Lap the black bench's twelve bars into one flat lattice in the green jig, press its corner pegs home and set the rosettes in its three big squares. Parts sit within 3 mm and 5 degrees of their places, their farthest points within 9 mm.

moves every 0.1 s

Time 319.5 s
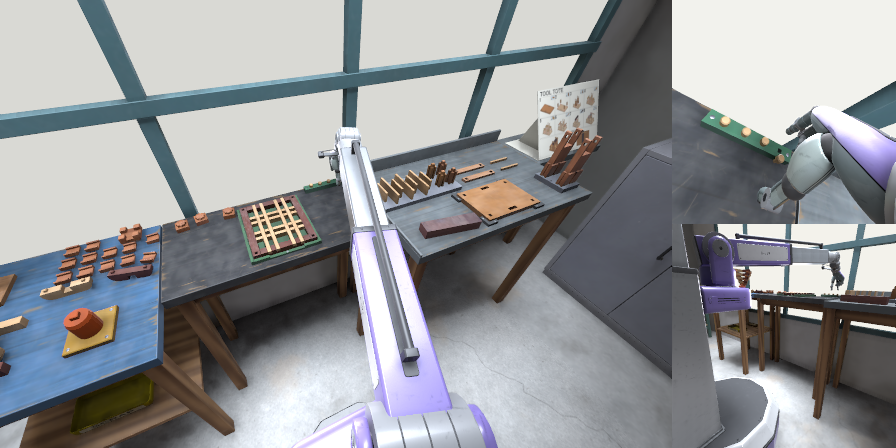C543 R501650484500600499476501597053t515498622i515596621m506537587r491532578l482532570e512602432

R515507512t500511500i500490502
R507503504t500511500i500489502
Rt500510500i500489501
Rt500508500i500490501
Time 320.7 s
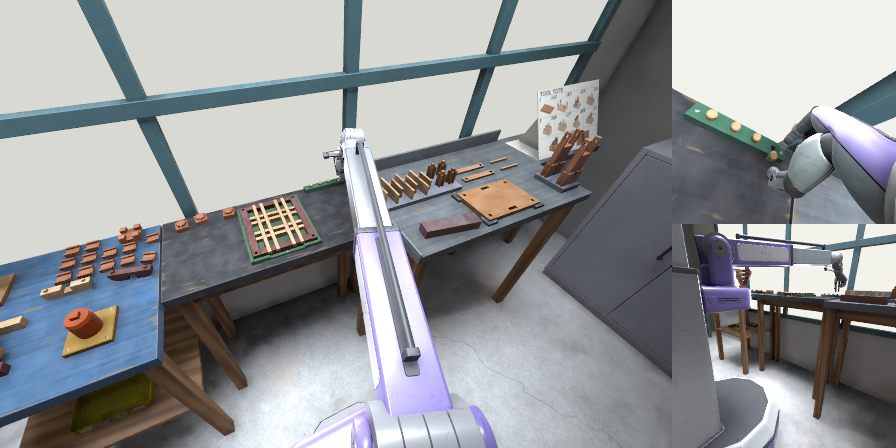C543 R504651486500600500476500597014t515522621i516565622m506536586r491531578l482532570e516603435

Rt500503501i499505501r499500500
Rt500505499i500499500m501500500r500500499l500500501
Rt501518495i502482496m500499496r500499496l501500497
Rt499500500i500502500m500501500r501500500l501501501
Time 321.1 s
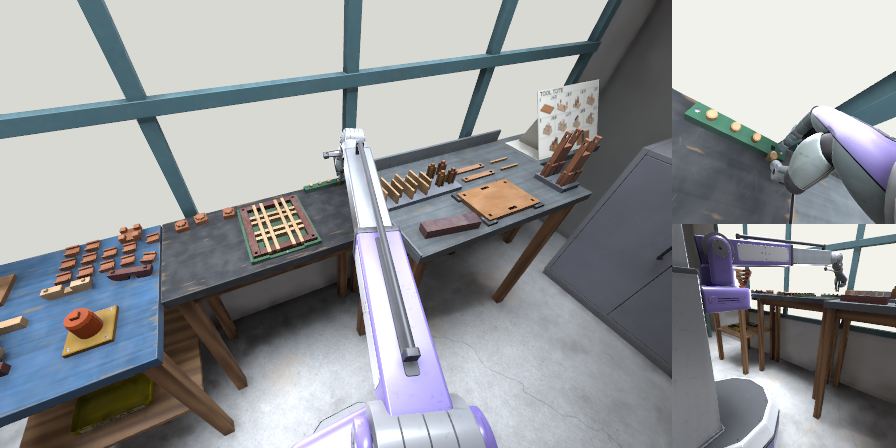C543 R504651486500600500476500597003t516530620i516561622m507536585r491531577l482532569e516603435

R500499501r500500501
R499501503501499501500t499490503l500501502
R499505505m500500501
R499509504
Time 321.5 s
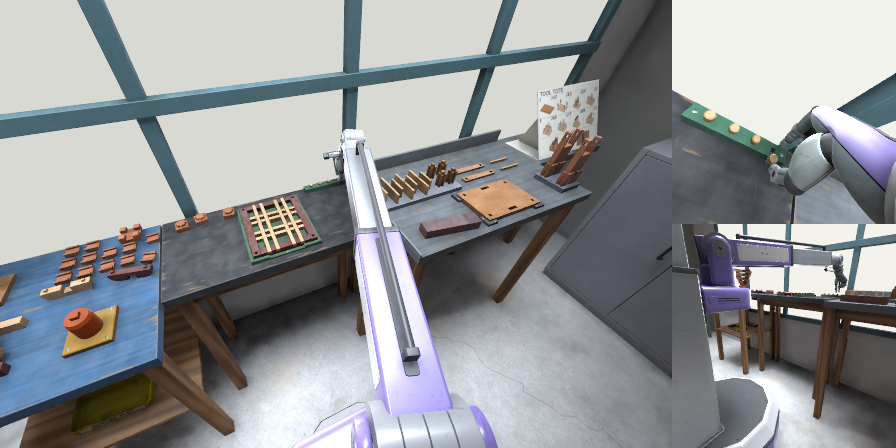C543 R503653488500600500475500597013t515525622i516570623m506537587r491531578l482532570e516605436

R499511503
R500510501
R500507500
hold
